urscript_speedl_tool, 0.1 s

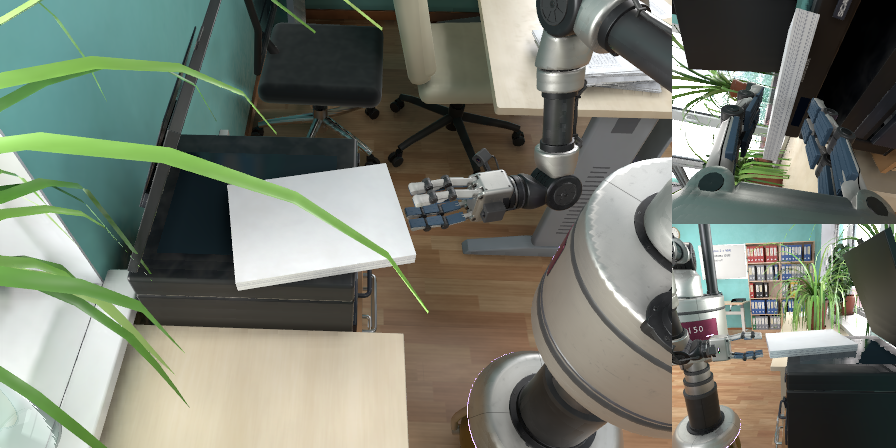R 151 743 599, -98 0 -19, 0 100 0, 55. Camera 1061, 0 80 60, 100 0 0

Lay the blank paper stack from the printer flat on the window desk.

speedl(in_tool([-0.001, 0.000, 0.169, 0.01, 0.04, 0.00]), a=5)
rq_move(144)
